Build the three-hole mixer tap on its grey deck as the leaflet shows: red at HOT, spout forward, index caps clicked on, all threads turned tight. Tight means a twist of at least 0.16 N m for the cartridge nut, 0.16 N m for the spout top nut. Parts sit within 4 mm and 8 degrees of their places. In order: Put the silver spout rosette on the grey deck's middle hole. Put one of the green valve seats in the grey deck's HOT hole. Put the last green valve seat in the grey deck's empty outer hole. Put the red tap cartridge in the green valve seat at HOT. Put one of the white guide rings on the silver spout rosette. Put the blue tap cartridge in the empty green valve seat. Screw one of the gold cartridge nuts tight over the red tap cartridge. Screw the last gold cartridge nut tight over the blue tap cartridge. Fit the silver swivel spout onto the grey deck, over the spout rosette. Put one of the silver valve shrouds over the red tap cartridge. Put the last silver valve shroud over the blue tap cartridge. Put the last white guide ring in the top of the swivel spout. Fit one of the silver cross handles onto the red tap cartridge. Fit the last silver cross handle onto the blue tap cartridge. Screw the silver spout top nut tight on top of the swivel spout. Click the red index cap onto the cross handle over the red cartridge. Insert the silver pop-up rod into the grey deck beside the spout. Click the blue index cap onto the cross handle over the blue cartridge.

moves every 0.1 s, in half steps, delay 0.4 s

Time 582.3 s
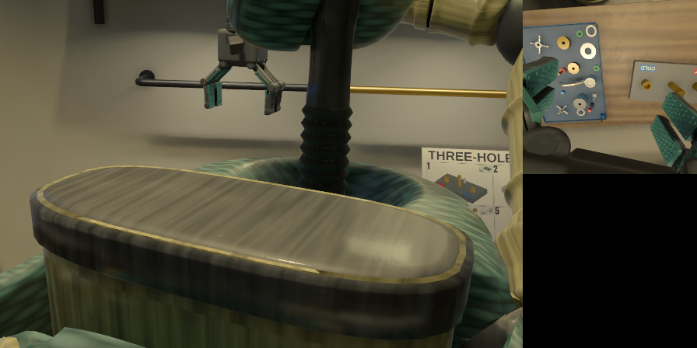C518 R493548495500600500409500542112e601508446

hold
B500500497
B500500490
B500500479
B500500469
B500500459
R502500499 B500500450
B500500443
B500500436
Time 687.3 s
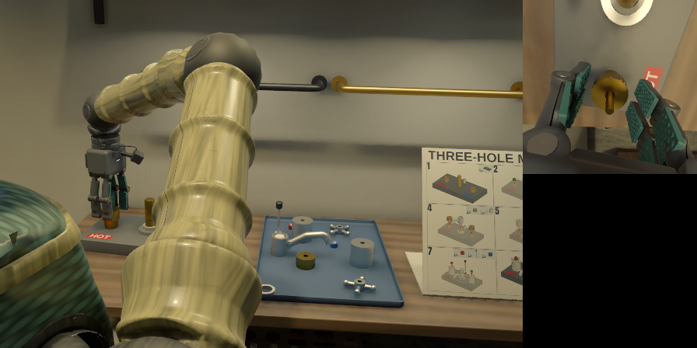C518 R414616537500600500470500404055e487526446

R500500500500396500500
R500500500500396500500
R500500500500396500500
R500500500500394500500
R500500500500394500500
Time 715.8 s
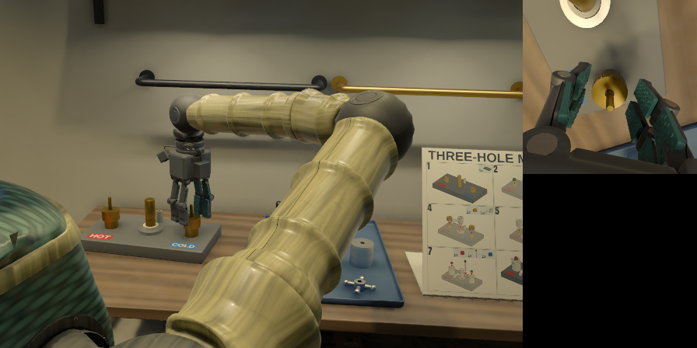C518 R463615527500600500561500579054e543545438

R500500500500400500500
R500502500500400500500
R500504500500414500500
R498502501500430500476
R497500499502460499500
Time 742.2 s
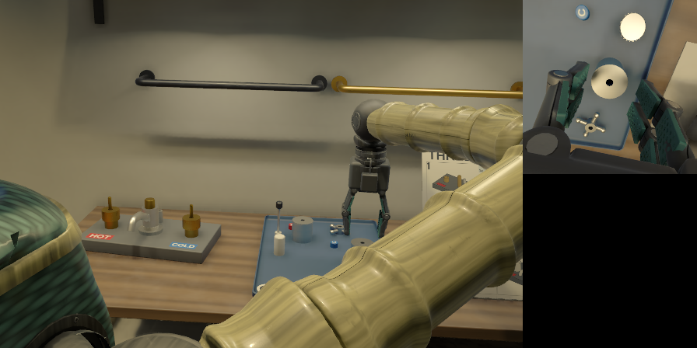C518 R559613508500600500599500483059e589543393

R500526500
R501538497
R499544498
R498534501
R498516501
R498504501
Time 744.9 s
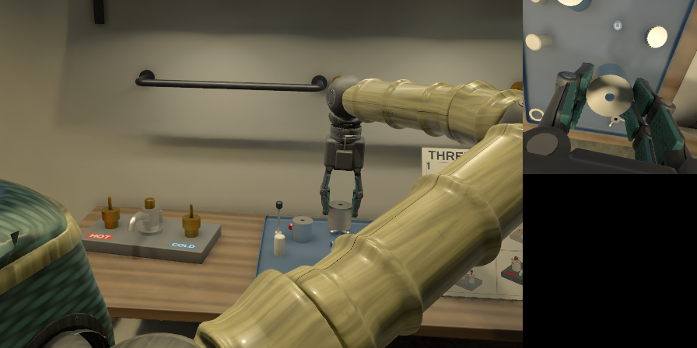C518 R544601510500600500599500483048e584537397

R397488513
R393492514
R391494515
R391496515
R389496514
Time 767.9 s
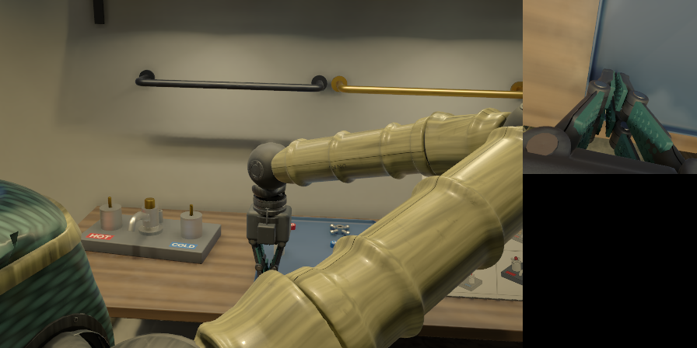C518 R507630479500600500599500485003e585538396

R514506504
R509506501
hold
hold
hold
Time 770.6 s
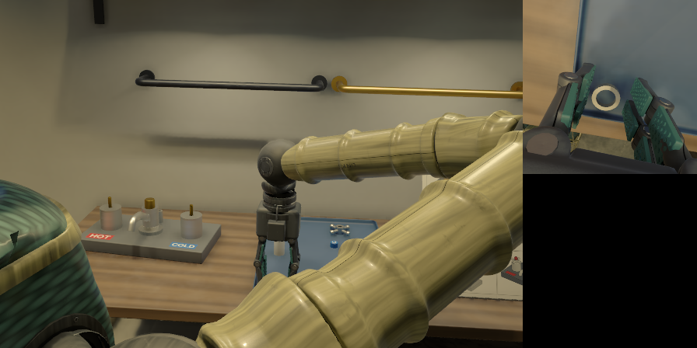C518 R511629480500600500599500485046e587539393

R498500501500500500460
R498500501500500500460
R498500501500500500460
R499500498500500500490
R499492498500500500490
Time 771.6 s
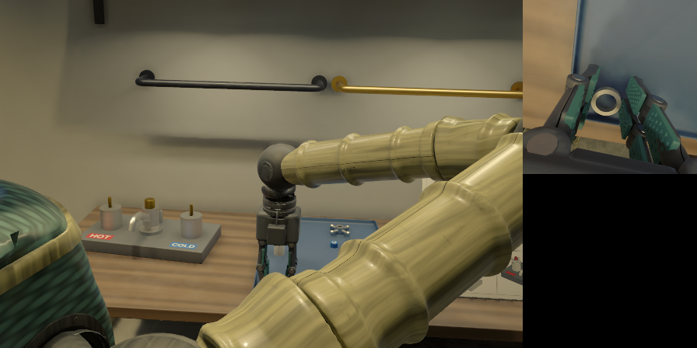C518 R511629480500600500599500485035e587540393

R423462547e446480560
R414468552e439488569
R410472553e432486569
R408474554
R406474554
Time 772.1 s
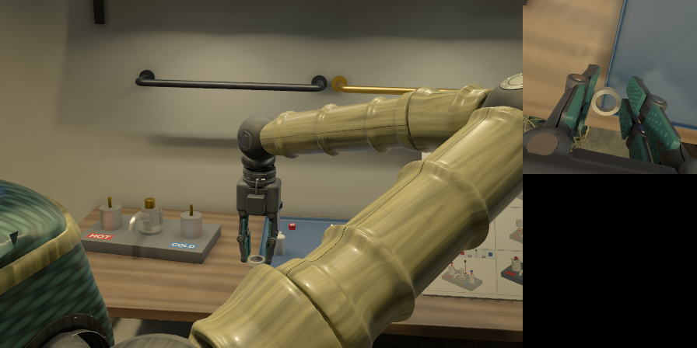C518 R500617487500600500599500485035e580533400

R409476556
R409474556
R409474556
R408474554
R410476553
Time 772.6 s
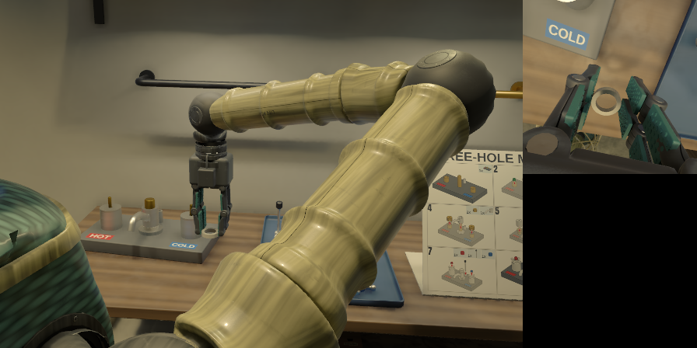C518 R475609502500600499599500485035e561528418

R412474552
R421476547
R439482537
R458488527
R477492514
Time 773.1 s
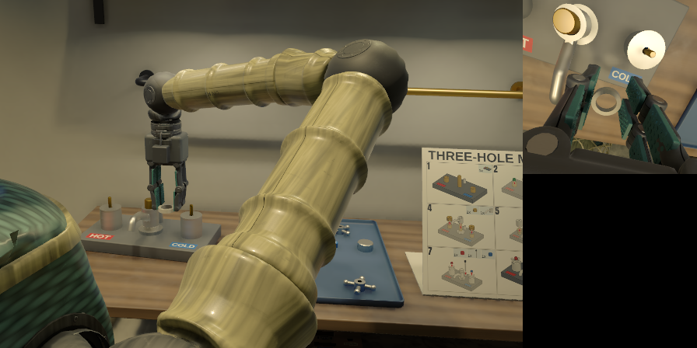C518 R450602517500600499599500485035e537527433

R491496505
R498498501
hold
hold
hold
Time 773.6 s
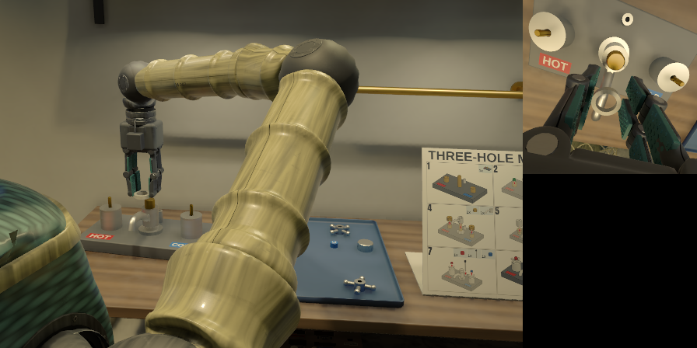C518 R438598525500600500599500485035e522527440

R502500499
hold
hold
R499500498
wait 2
R501502510
R503504522
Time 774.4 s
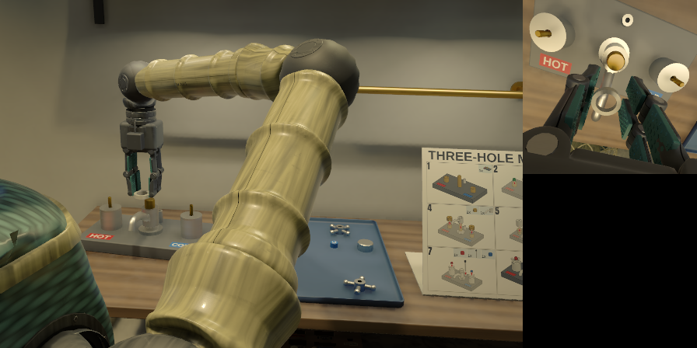C518 R438598525500600500599500485035e522527440

R504508539
R505512547
R505518540
R504518526
R502516512
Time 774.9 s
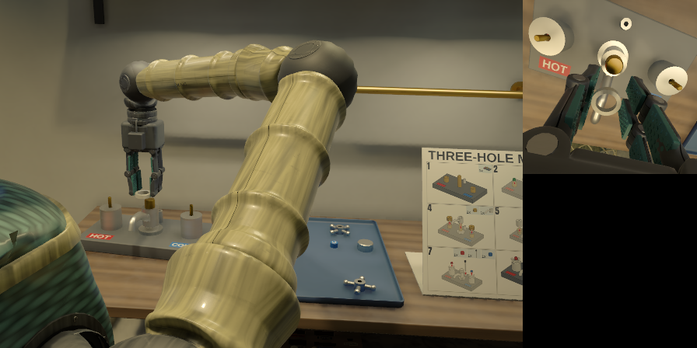C518 R438599527500600500599500485035e521528441

R501512504
R500510500
R500508500
R497506499
R499502498
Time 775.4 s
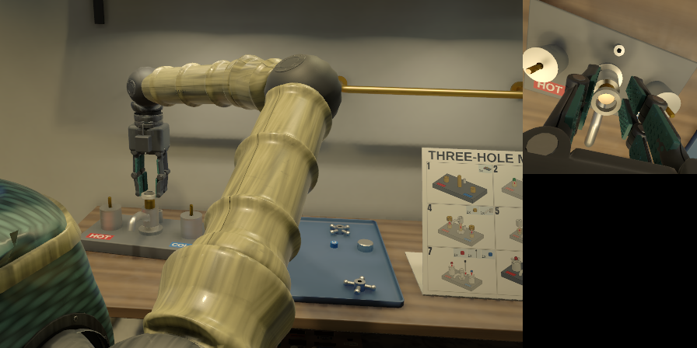C518 R439603536500600500599500485035e516533445

hold
hold
R500508500
R501516502
R500516500
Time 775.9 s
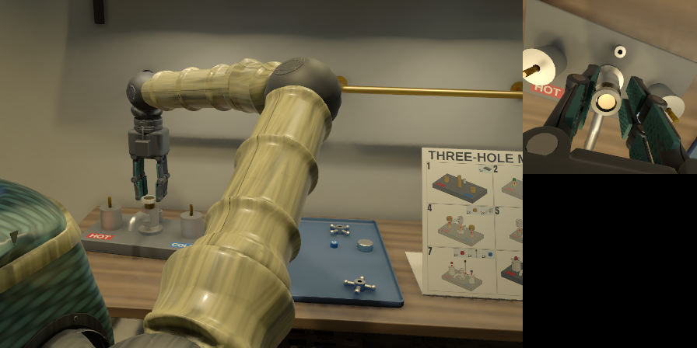C518 R439605536500600500599500485035e517534445

R498512501500500500510
R500506500500500500508
R500502500
hold
R499498498
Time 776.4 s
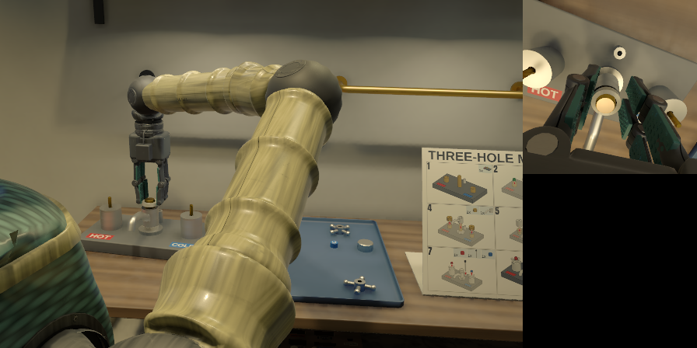C518 R440608536500600500599500485035e517535445

R499488498
R504474499
R520458497
R540448493500500500503
R564458489
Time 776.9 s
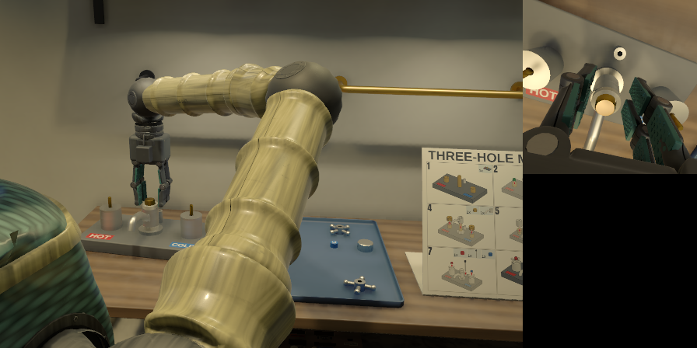C518 R440608536500600500599500485043e517536446

R580476486500498500504
R589492483
R596500483
R599506482
R604512482500500500504e577512464
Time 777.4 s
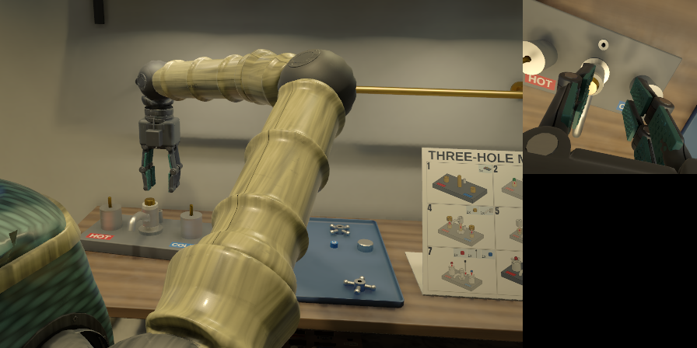C518 R448598534500600500599500485046e523530441

R606516482e576516462
R604516482
R601514481
R603514481497500499503
R603514481
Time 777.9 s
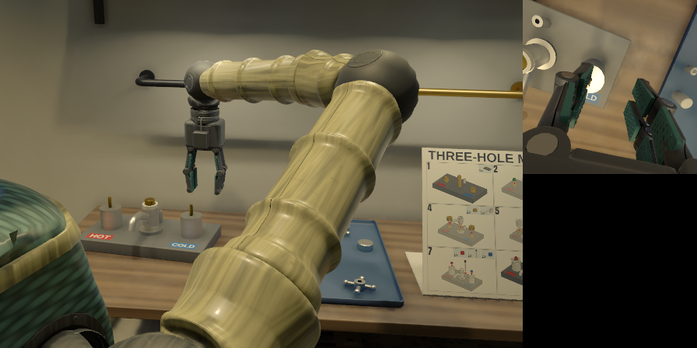C518 R474598530500600501599500486051e544530432

R604514482
R604514482500498500500
R604514482500498500504
R601514481
R602514483
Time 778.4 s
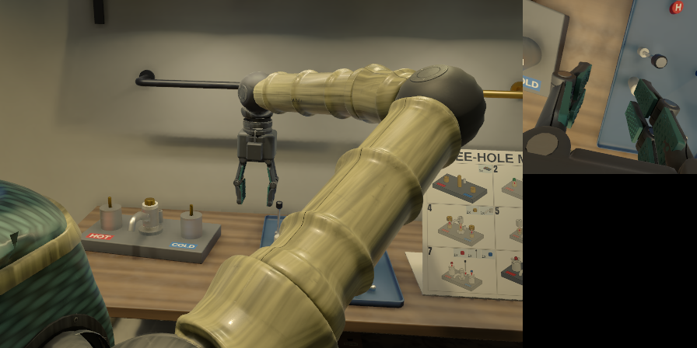C518 R503603524500600500599500486054e562534420

R602516485
R597518493
R576522519e514528497
R553524546499500498503
R529528562499500498503
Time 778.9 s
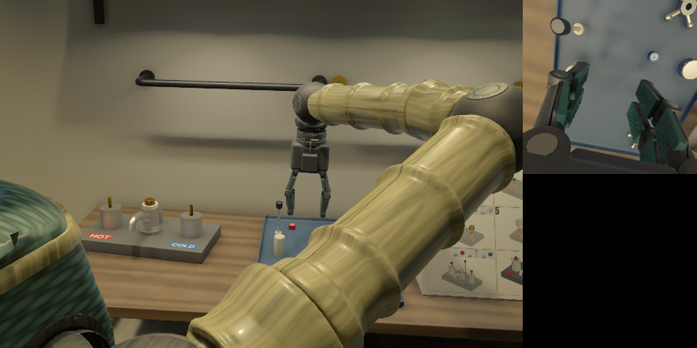C518 R532607519499600500599501487058e576538408

R513524565
R507522565
R506522568
R504522568
R502522563
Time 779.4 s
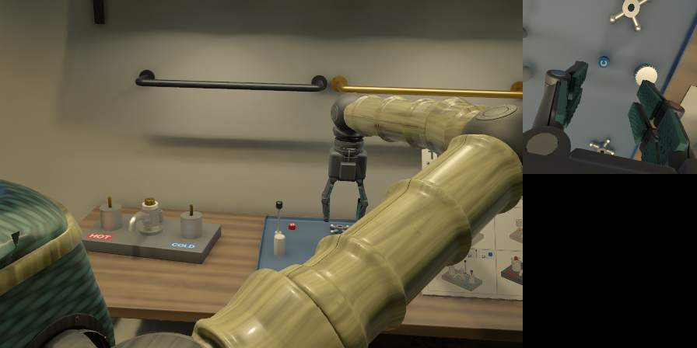C518 R550613526499600499599501487061e577545410

R498516551
R497510535
R498504520
hold
R498500501502498499500
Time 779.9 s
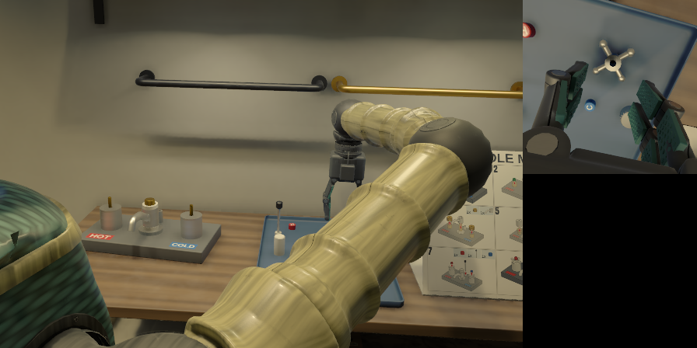C518 R553619544499600499599501487061e565552425

hold
hold
R497510499
R501524497
R501536497
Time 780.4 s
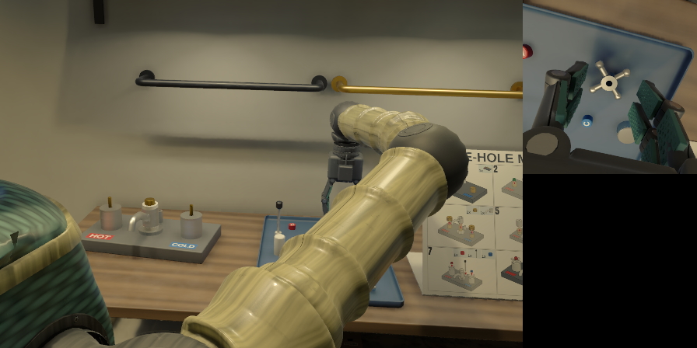C518 R553621549500600500599500487061e561555429

R500538500
R498528501
R498514501
hold
hold
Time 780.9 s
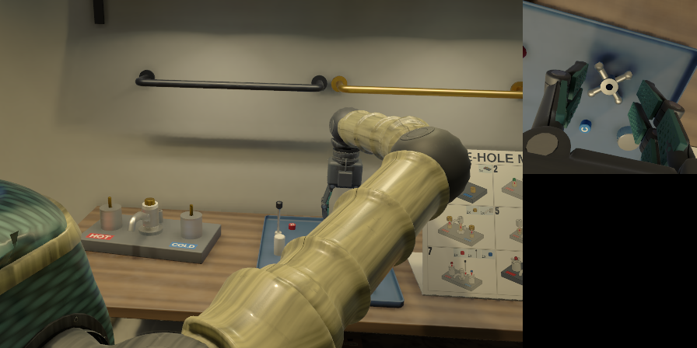C518 R553626548500600500599500488061e561556429

R500500500
hold
R499500498500500500460
R497500499500500500460
R498498501500500500460
R500498500500500500460
R500496500500500500490
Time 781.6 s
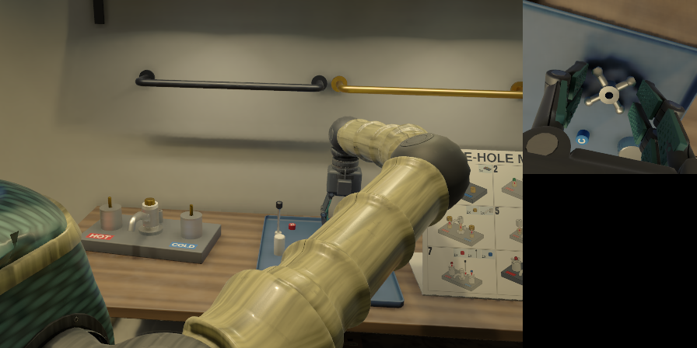C518 R553630549500600500599500488061e562558430

R497486497500500500490
R494472494500500500490
R484454476
R473444458
R463442445
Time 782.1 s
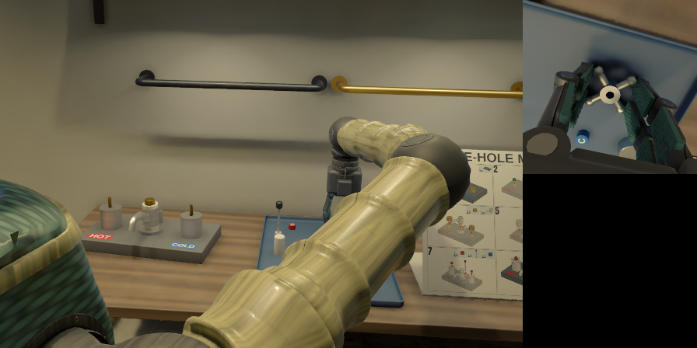C518 R553630548500600500599500488050e562558430

R458446436
R455450435
R453450435
R441454442498498501500
R425460453498494501500
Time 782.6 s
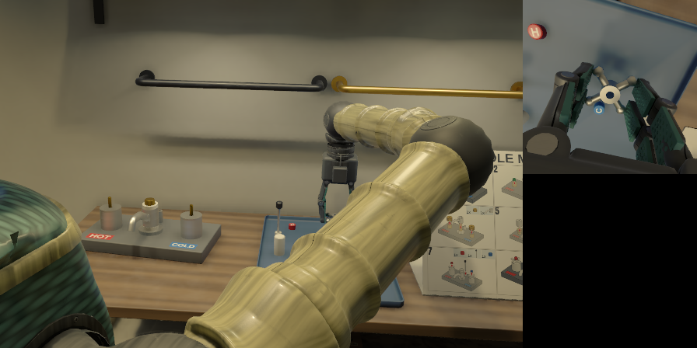C518 R548618540500600501599500487050e567549422

R408470469498488501500
R396480484498484501500
R389488497498482501500
R388490506500480500500e458496539
R387492508500480500500
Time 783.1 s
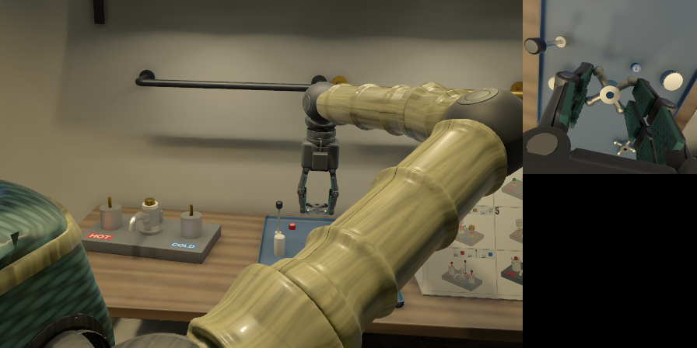C518 R533606525500600501599500490050e573539412

R386496506501480502500
R386496506501480502500
R384494507500480500500
R385494509500480500500
R387494508500480500500
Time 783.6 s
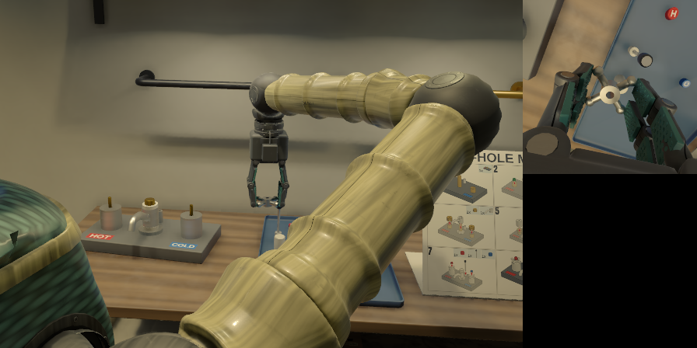C518 R503603524500600500600500507050e563535420

R388494506501480502500
R388494506501480502500
R386494506500480500500
R387494508500480500500
R389494507501480502500
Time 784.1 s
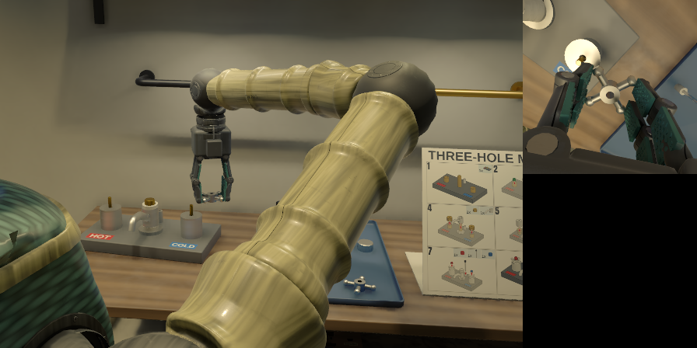C518 R472601526501600500597500526050e545533432

R391494507503480501500
R396494505502482499500
R404494504500484500500
R430496504500488500500
R459498503501492502500
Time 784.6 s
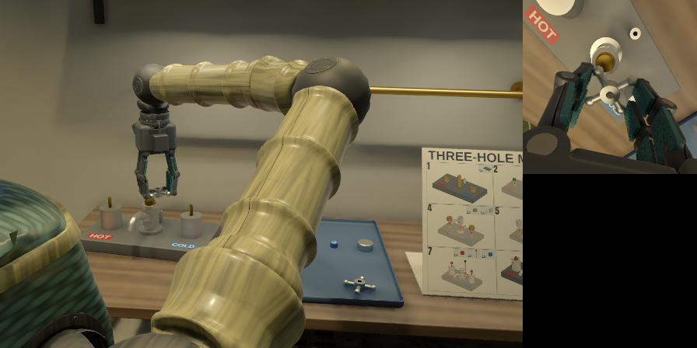C518 R442600528500600499590500544050e525534442

R481498500501496502500
hold
hold
hold
hold
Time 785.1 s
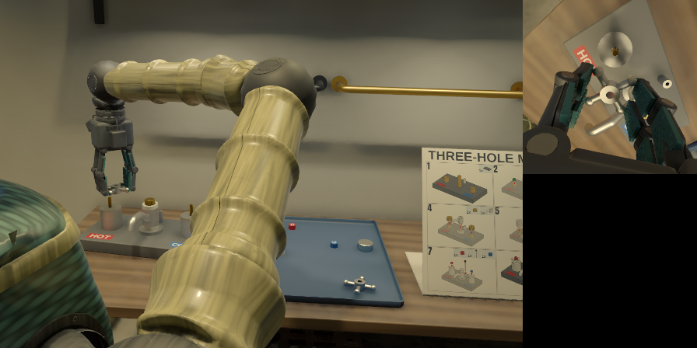C518 R420599529500600500583500555050e507535448

R503498501
hold
R502500499
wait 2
R500498500
R499498503
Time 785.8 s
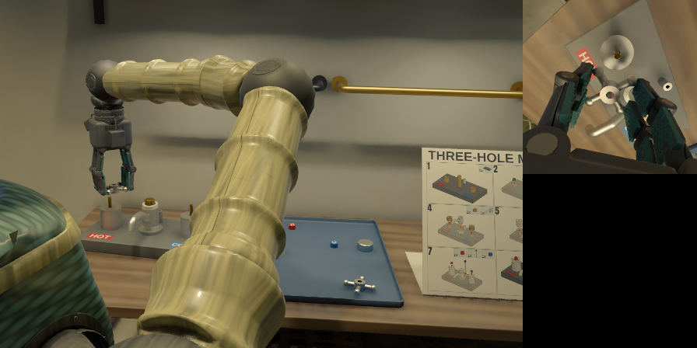C518 R420599530500600500583500555050e507535448

R491502511
R484508520
R477516531
R476520535
R482520523
R494516506
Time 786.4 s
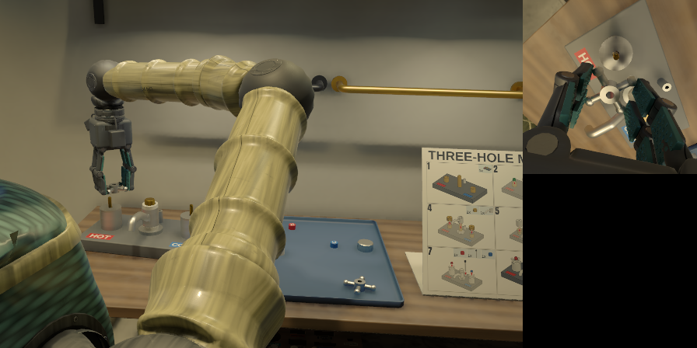C518 R419599531500600500583500555050e506535448

R500512500
R502510499
R497506499
hold
hold
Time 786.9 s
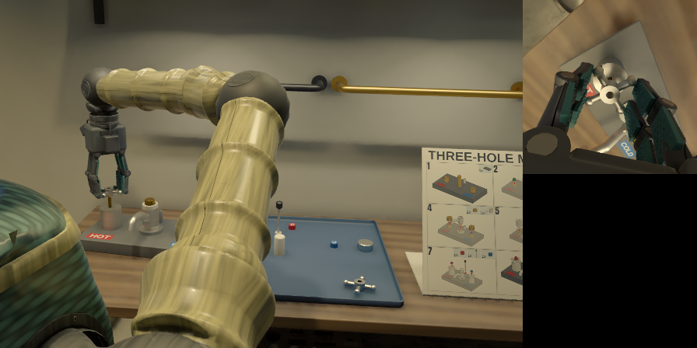C518 R414604537500600499583500555050e498540451

R502498499
hold
R500506500
R500514500
R500522500
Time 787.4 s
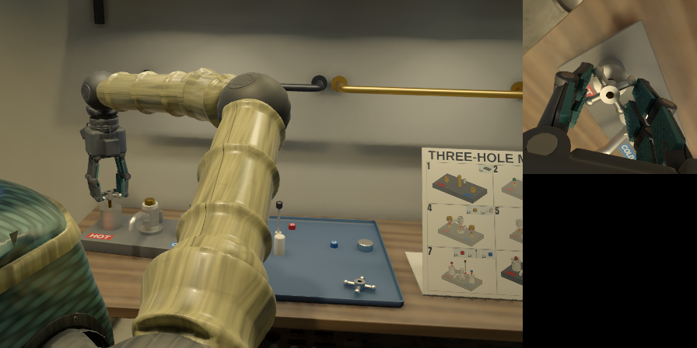C518 R414605537500600500583500555050e498541451

R500522500
R500516500
R500510500
hold
R500502500
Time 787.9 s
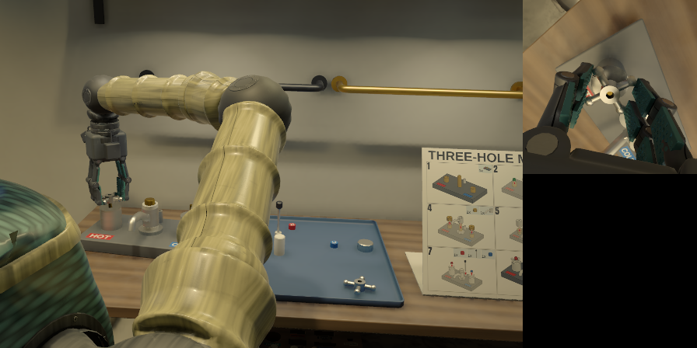C518 R415608537500600500583500555050e499542452

hold
hold
R500502500500500500510
R500502500500500500508
hold
R499498498
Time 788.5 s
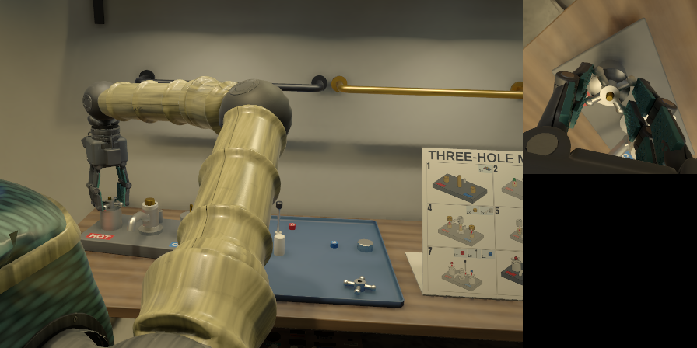C518 R415611537500600500583500555050e499544452

R499490498
R502478499
R513464496
R531450485
R556450477500502500500
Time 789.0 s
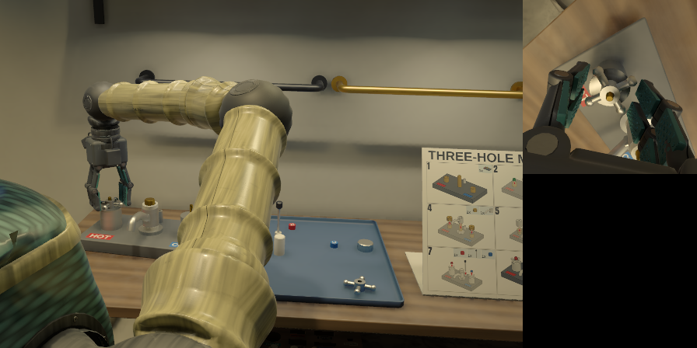C518 R415611537500600500583500555058e499544452

R574466469
R587486465500504500500
R597498462
R601506460498502501500
R603512460498504501500
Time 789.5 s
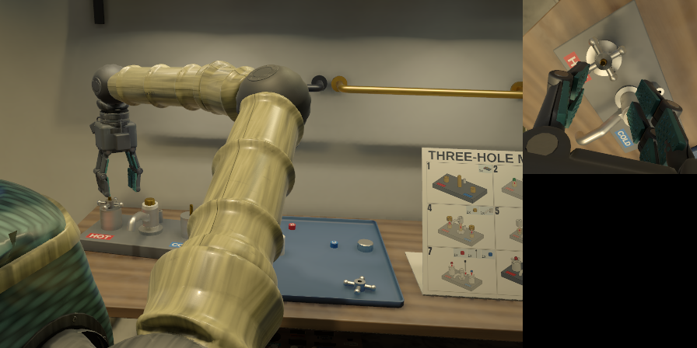C518 R423600533500600500584500555058e506538449

R604516459
R604516457499504498500
R604514457
R602514458497504499500e588510448
R604516457498504501500
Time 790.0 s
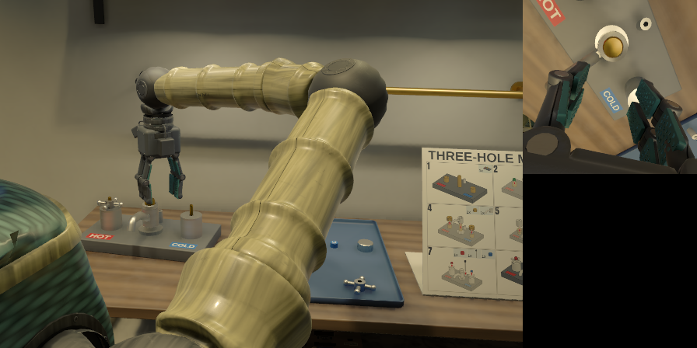C518 R450601522499600501585500552058e532534439

R604516459498504501500
R604514457
R600514458499504498500
R603516460
R604516459498504501500
